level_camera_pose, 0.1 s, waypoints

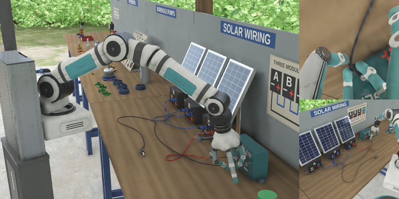R 274 670 1267, 22 97 6, 94 -23 25, 19, tips 0 -15 142, 97 -32 141, 14 14 145, -13 13 144, -97 -32 141. Base. Camera 719, -1 31 95, 100 3 0
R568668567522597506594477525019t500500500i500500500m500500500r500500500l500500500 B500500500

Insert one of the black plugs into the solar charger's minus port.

R570667567522597505594477525000t500503498i495502503m493495496r506496497l505502503
